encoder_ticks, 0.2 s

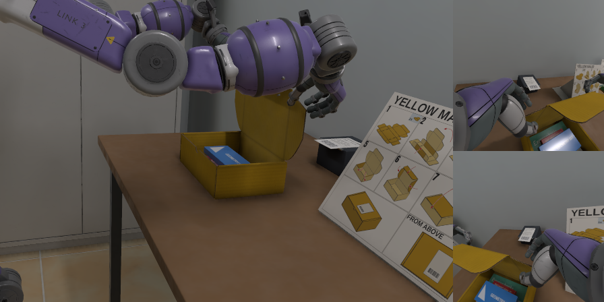R joints 83 17 -6 48 60 -81 7, 676 -163 979, -20 71 -68, 98 13 -15, 33, tips 15 25 124, 21 72 125, 4 74 125, -12 73 121. L joints 86 20 -21 44 72 -75 7, 679 149 980, -23 -70 -68, -97 17 15, 35, tips 15 -24 124, 21 -72 125, 4 -74 125, -13 -73 122. Torso joints 438. Base. Camera 141 -990 1172, 39 87 -31, 92 -39 8
2989,2243,1979,2596,2726,1130,2130,33,15,25,124,21,72,125,4,74,125,-12,73,121,3031,2281,1814,2548,2871,1190,2126,35,15,-24,124,21,-72,125,4,-74,125,-13,-73,122,438,0,0,2048

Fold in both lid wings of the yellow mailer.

2972,2220,1972,2593,2716,1161,2129,25,16,35,122,21,67,124,4,71,125,-12,69,121,3011,2260,1808,2554,2857,1220,2138,31,15,-25,124,21,-70,125,4,-70,125,-13,-68,122,438,0,0,2048
